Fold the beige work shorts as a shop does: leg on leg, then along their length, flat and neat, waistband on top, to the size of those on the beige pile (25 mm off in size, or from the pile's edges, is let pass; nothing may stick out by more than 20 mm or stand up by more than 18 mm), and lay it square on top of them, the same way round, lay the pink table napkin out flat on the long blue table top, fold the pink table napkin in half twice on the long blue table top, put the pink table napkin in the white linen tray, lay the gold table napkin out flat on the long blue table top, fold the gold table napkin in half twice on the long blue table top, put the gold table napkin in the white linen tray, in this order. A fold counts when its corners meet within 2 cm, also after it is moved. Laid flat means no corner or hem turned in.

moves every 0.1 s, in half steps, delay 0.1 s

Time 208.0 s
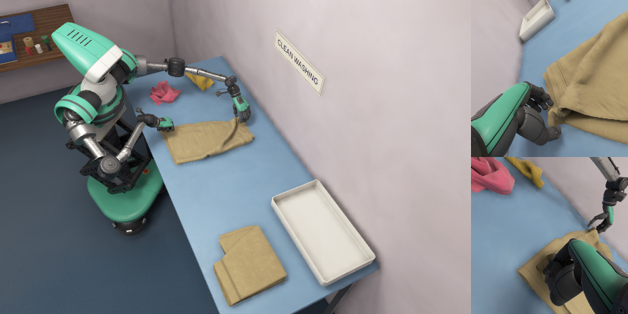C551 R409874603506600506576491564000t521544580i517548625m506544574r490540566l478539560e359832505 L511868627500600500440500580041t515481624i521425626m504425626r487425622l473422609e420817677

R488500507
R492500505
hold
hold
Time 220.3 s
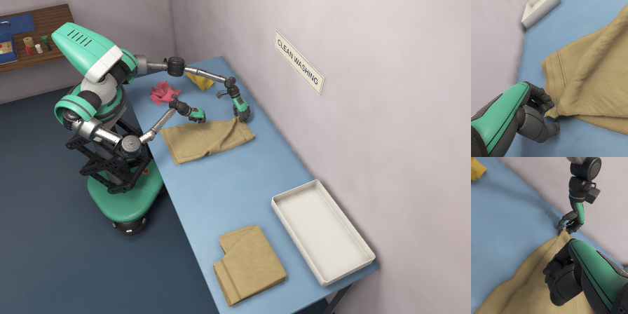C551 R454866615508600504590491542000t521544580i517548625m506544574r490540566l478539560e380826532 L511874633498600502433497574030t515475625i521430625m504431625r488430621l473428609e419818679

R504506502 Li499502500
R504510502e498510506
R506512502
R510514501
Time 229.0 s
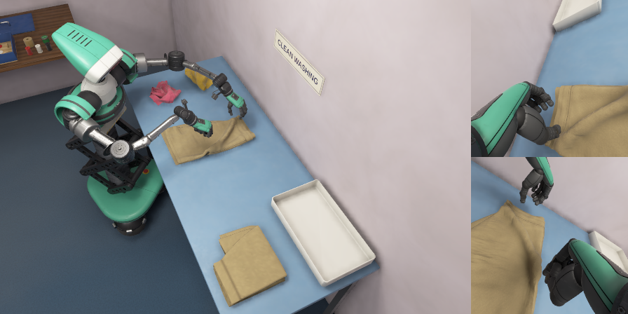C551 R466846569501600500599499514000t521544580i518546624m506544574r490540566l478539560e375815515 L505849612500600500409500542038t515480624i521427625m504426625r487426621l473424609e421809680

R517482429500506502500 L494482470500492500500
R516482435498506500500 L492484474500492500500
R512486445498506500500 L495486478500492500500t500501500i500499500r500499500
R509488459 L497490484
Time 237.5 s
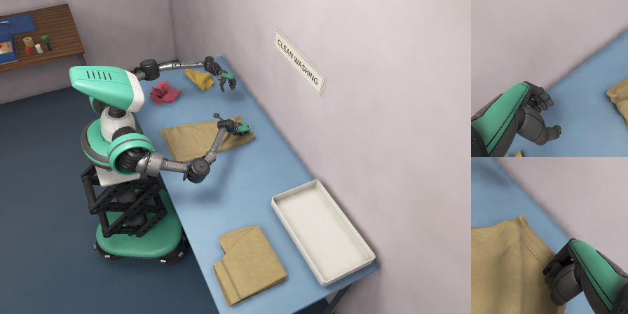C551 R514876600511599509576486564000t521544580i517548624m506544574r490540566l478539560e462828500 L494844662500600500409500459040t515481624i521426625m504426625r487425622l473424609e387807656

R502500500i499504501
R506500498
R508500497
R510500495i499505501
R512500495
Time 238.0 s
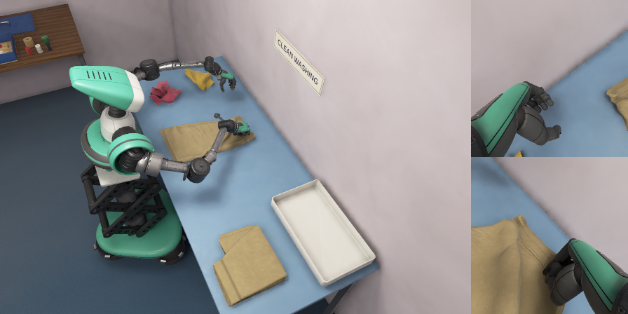C551 R515876599511599509576486564000t521544580i517547624m506544574r490540566l478539560e462828500 L494844663500600500409500459040t515481624i521426625m504426625r487425622l473424609e387807656

R512500495i499506502
R512500497
R512500497
R512500495i499503501
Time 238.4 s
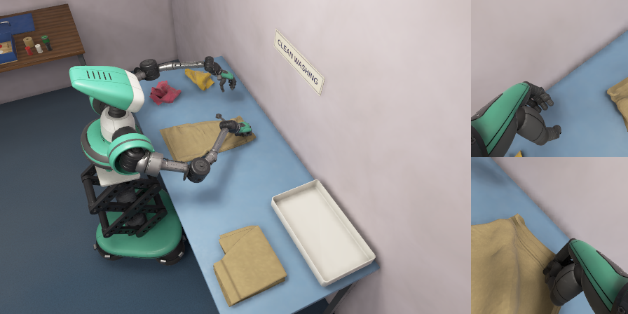C551 R517876598511599509576486564000t521544580i517549625m506544574r490540566l478539560e462827500 L494844662500600500409500459040t515481624i521426625m504426625r487425622l473424609e387807656

R514502495
R514502495
R512502495i499501500
R510502495
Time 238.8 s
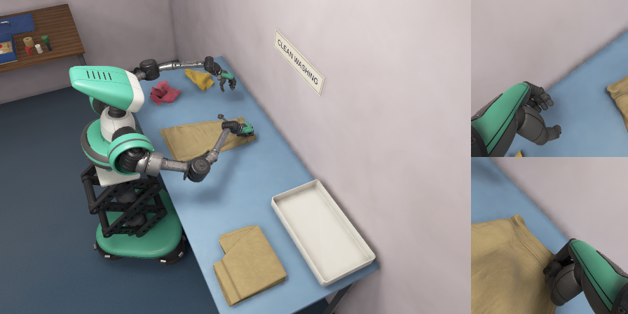C551 R520876598511599509576486564000t521544580i517549625m506544574r490540566l478539560e462827500 L494844663500600500409500459040t515481624i521426625m504426625r487425622l473424609e387807656

R510502495i499502500
R508502497i499502501
hold
hold
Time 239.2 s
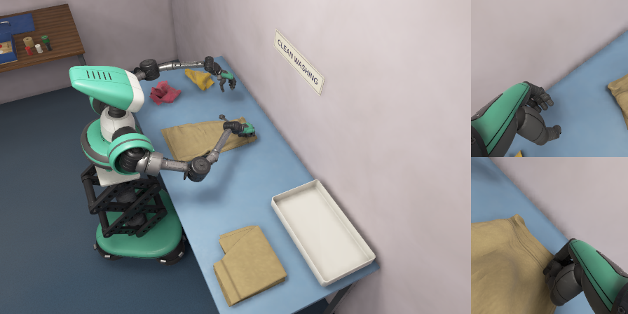C551 R522876597511599509576486564000t521544580i517548624m506544574r490540566l478539560e462827500 L494844663500600500409500459040t515481624i521426625m504426625r487425622l473424609e387807656

R502500498
R502496498
R502488500
R502478500
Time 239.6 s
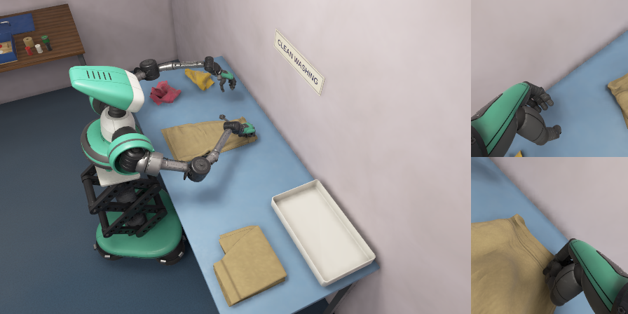C551 R522876597511599509576486564000t521544580i517548624m506544574r490540566l478539560e462826500 L494844663500600500409500459040t515481624i521426625m504426625r487425622l473424609e387807656

R504470500
R508464499498500504500i500499500
R510462499495500508500
R516460499493500508500i500498499
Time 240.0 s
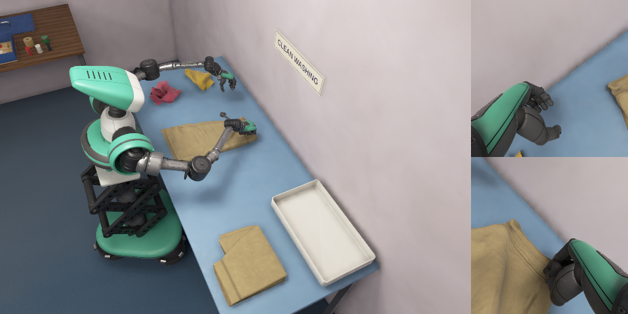C551 R523870596510599508576487563000t521544580i517550625m506544574r490540566l478539560e463824500 L494844662500600500409500459040t515481624i521426625m504426625r487425622l473424609e387807656

R518462497491500509500
R518466499493500508500
R514470499495500508500i500502501
R512478499496500506500i500502501
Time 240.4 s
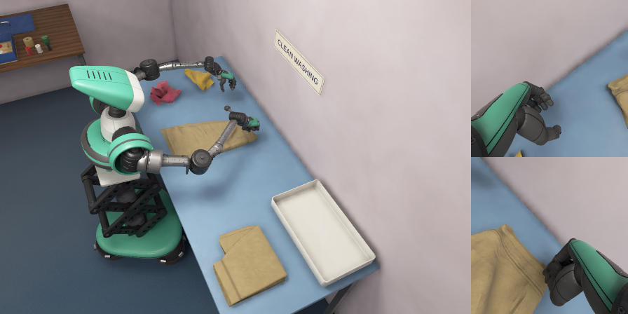C551 R526863596503600503577496564000t521544580i518546624m506544574r490540566l478539560e464818505 L494844663500600500409500459040t515481624i521426625m504426625r487425622l473424609e387807656

R508484499496500502500
R504492500
R502496500500500500500
hold
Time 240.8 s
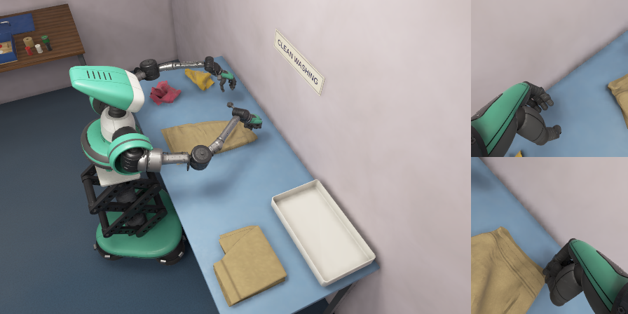C551 R528859596500600500577500564000t521544580i518547624m506544574r490540566l478539560e464816508 L494844663500600500409500459040t515481624i521426625m504426625r487425622l473424609e387807656

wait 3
R500500498
hold
hold
R500498498
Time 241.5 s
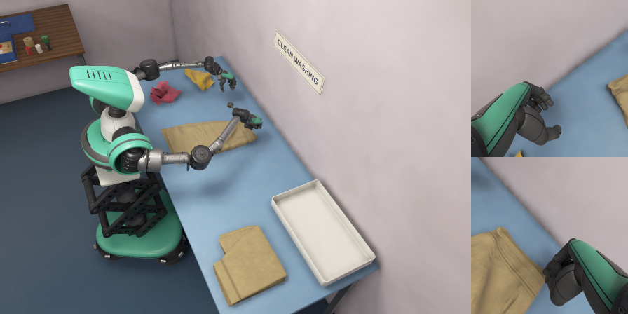C551 R528859596500600500577500564000t521544580i518548624m506544574r490540566l478539560e464816508 L494844663500600500409500459040t515481624i521426625m504426625r487425622l473424609e387807656

hold
hold
Rt500500502i499503501m500500501
Rt499499515i498518504m500501511r500499505l500499501
Rt497483537i500537504m499512532r499502526l501497514
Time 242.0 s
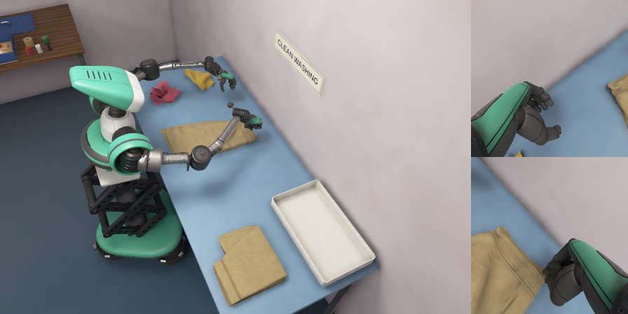C551 R528859595500600501577500564000t521544580i517548625m506544575r490540566l478539560e464816508 L494844663500600500409500459040t515481624i521426625m504426625r487425622l473424609e387807656

Rt495455541i503546500m498541546r497528551l498510538
Rt495449527i504540496m498554538r497557549l494543546
Rt497461507m499544517r499558528l493563528
Rt499482498i502513496m500523502r500541505l496554505
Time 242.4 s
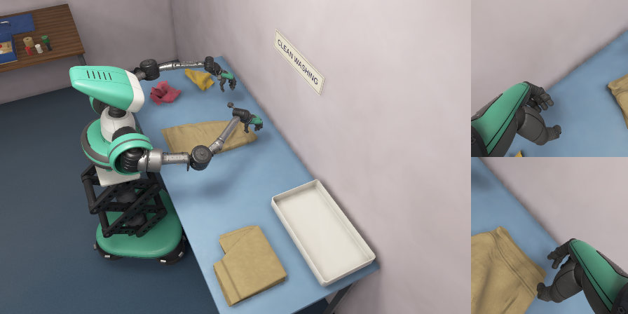C551 R528859595500600501577500564045t517517623i518587629m504567617r488551608l477540588e464816508 L494844663500600500409500459040t515481624i521426625m504426625r487425622l473424609e387807656

Rt500493498m500513499r500518498l500524495
Rm500508500r500508498l501508497
Rl500504498
hold
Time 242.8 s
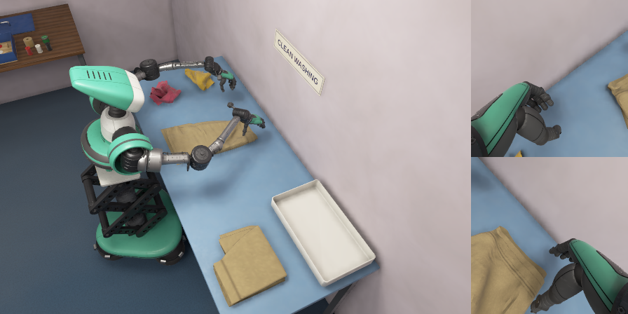C551 R528859595500600501577500564096t515489623i520602625m504604625r488605622l472600604e464816508 L494844663500600500409500459040t515481624i521426625m504426625r487425622l473424609e387807656

R500500500i501503499m500499500 L500500498
Rt500501500r500499500 L504504494
R500502500t500503501i500501500m500497500r500497500l500499501 L509508487498502500500m500499500
R502504500502502502500 L513512481498504498500
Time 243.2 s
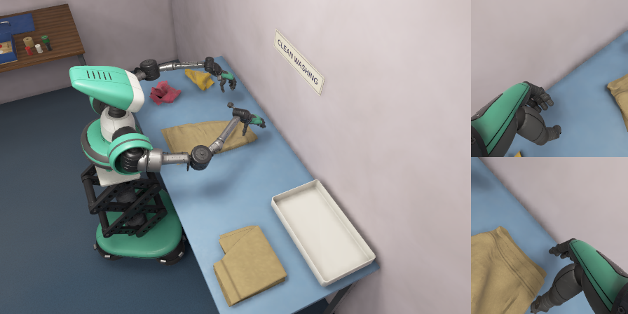C551 R528859596500600501577500564096t515488623i521601626m504605625r488606621l472604603e464816508 L494845662500600500409500459040t515481624i521426625m504426625r487425622l473424609e387807655

R504506500t499505501i500498500m500496500r500496500l500498501 L516516475498504498500l500499500
R504506500502502502500t500507502i500501500m500499501r500496500l500497501 L520520469498506498500
R504506498504502502500t500503500i500500499m500499500r500498500 L522520467498506498500t500501500i500499500r500499500
R504506498t500503500i500496500m500495500r500496500l500498501 L524522466496506498500
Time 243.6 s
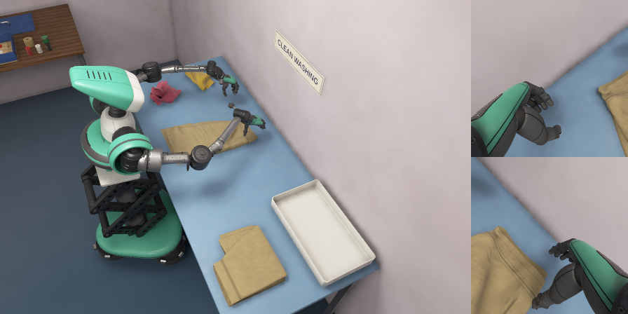C551 R529860596499600502577500563093t515494624i521600626m504602625r488601621l472599605e464816509 L498848657500600498407500462040t515481624i521426625m504425625r487425622l473423609e390809653

R504506498502502502500t500503500m500496500r500494500l500498501 L524522466496506498500
R504508500502502502500t500504500i500495500m500495500 L524522466498506498500
R504508500504500502500t500504500i500496500m500495500r500494500l500497501 L522522467498506498500
R504506498504500502500t500503500i500496500r500495500l500497501 L522522467496504498500
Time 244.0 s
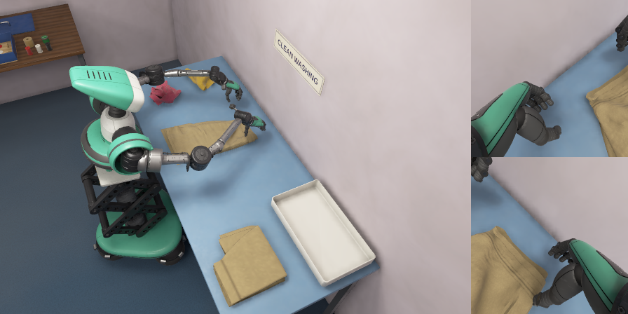C551 R530862595498600504578499562083t515499625i521595626m504597625r488595621l473595607e464817509 L503853649502600496406500467041t515481624i521425625m504425625r487424622l473423609e394811650

R504506498504502502500t500504500i500496500m500495500r500494500l500495502 L522522465496504496500t500501500m500499500l500499500
R504506498i500496500m500495500r500495500 L522522467498506496500
R504506500502502502500t500507500i500496500m500495500r500494500l499497500 L522522467498506498500i500499500r500499500
R504506500502502502500t500503500i500496500m500495500 L524522466496506498500
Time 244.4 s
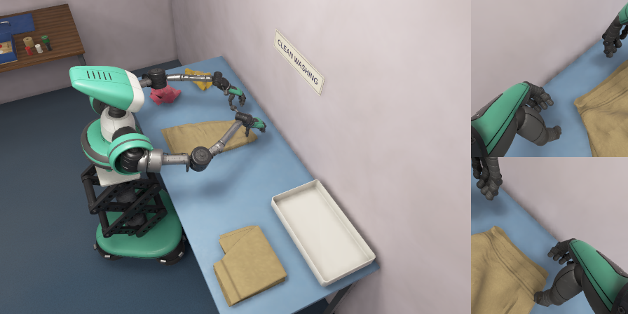C551 R531864595496600507579499562073t515503625i521590626m504591625r488588621l473589609e464818508 L508858642503600493404501470043t515482624i521425625m504424625r487424622l473422609e398814646

R504508500504502502500t500507500i500492500m500495500r500495500l500497500 L524522466496506498500t500501500m500499500l500499500
R504508498504502502500t500503500i500496500m500495500r500495500l500497500 L524522466498506498500e521502477
R504506498t500507500i500496500m500495500r500495500l500495500 L522520467498506498500e519502477
R504506498502502502500t500503500i500495500m500495500r500496500 L520518471498504498500e516504475
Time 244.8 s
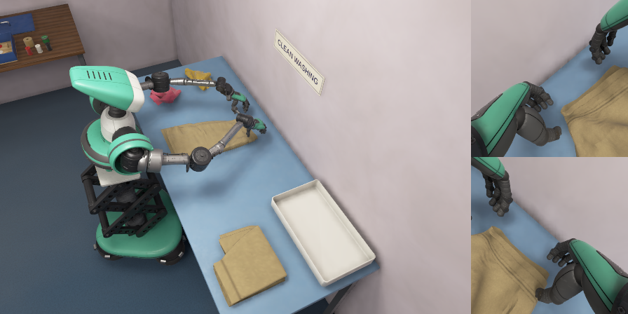C551 R532866595495599509580498560060t515509625i521584626m504585625r488582621l473584609e464819509 L513863634504599490403501475044t515483624i521424625m503423625r487423621l473421609e402815640

R504504500t500503500m500495500r500496500l500496500 L516516475498504498500
R502502500502500502500t500503500i500495500m500495500l500498500 L511512481
R500502502t500504500m500496500 L507508488498502498500
Rt500500499i500499500m500499500
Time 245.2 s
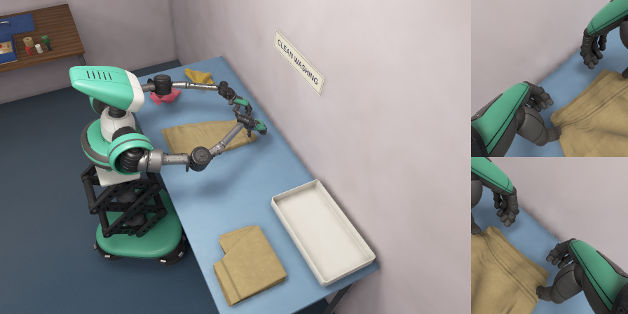C551 R533866595494599511580499560050t515513625i521578626m504578625r488577621l472579609e463819509 L516866630504599489403501477044t515483624i521424625m503423625r487423621l473421609e406816635

Rt500507499i500495499m500498499
Rt500501500i500499500m500499500
Rt500503500i500498500
Rt500499500i500502500
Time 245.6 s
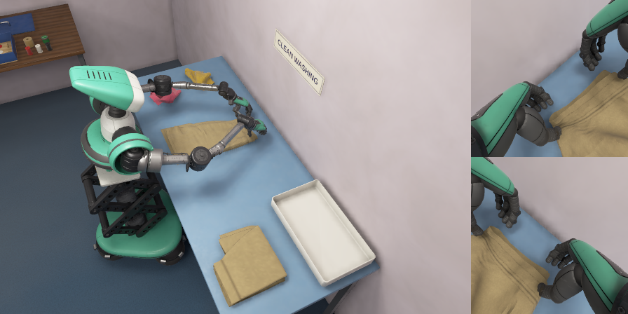C551 R533867595494599510580499560044t515517624i521576625m504576625r488577621l472579609e463819509 L517866629505599488403502477044t515483624i521424625m503423625r487423621l473421609e406816635

hold
L500500500
R500502500 L500504500
R500508500 L500508498
R498514502 L502514496
R500516502 L502518496
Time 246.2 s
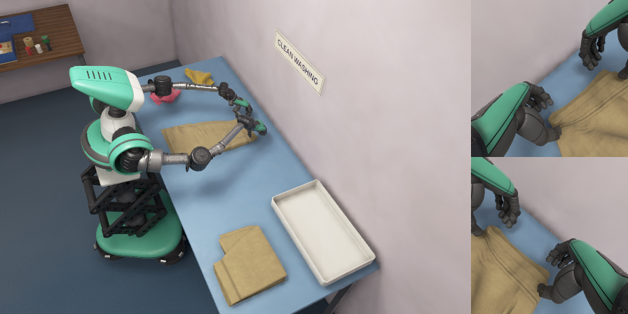C551 R533867595494599510580499560045t515517624i521577625m504576625r488577621l472579609e463819510 L517867629505599488403502477044t515483624i521424625m503423625r487423621l473421609e406817635

R500520504 L502522496
R500520504 L502522498
R500520504 L504520498
R500516502 L504516498
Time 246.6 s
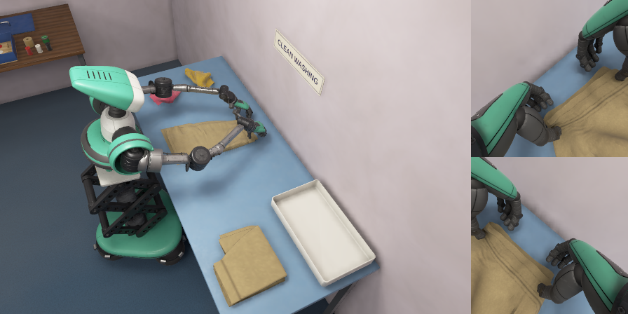C551 R533872596494599510580499560045t515517624i521577625m504576625r488577621l472579609e462821511 L518872628505599488403502477044t515483624i521424625m503423625r487423621l473421609e407818633

R498512502 L502512498
R500508500 L500508498
R500504500
hold
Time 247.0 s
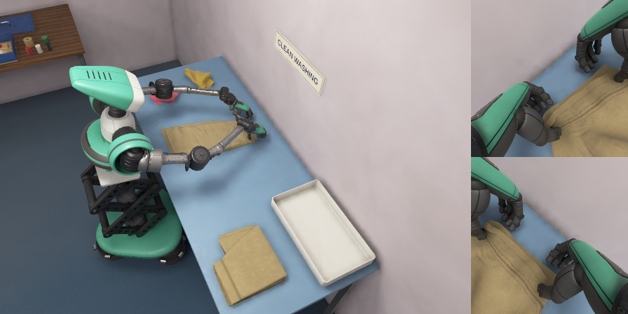C551 R533875596494599510580499560045t515517624i521577625m504576625r488577621l472579609e462821512 L518874628505599488403502477045t515483624i521424625m503423625r487423621l473421609e407819631

hold
Rt499500500
R500502500 L500502500
R500504500 L500504500t501500500
R500506500t500500501
R500506500
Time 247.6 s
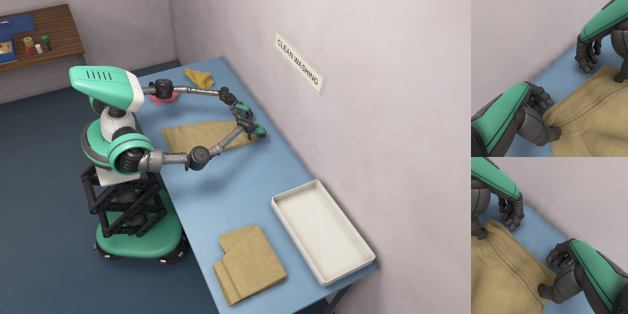C551 R533875597494599510580499560045t515517624i521577625m504576625r488577621l472579609e462822512 L518875628505599488403502477044t515483624i521424625m503423625r487423621l473421609e408819631

L500506498
R500506500
Lt501501500
R500506500502500500500 L502506500
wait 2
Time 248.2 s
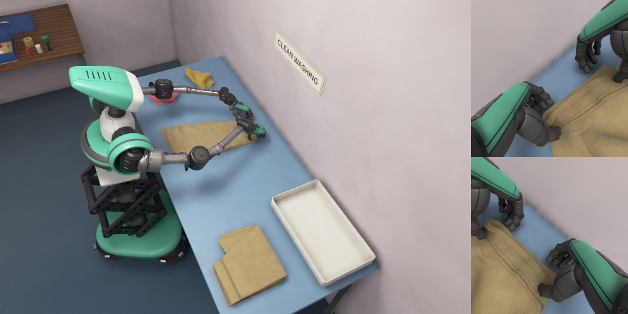C551 R532875597494599511580498560045t515517625i521577625m504576625r488577621l472579609e462822513 L518875628504599488403502477044t515483624i521424625m503423625r487423621l473421609e408820631

hold
Rt501502499r500497500l500497500 Lt501499501i500501500m501501500r500503500l499503500
R500506500t501506499i500498500m500498500r500494500l500494500 L500506498t501495500i500503500m501502500r500506500l499506500
R498506498t500503500i500497500m500497500r500497500l500497500 L498506498t500497500m500503500r500503500l500502500
Rt501505500i500498500m500499500r500497500l500497500 Lt501494499i500503499r500504500l500504500
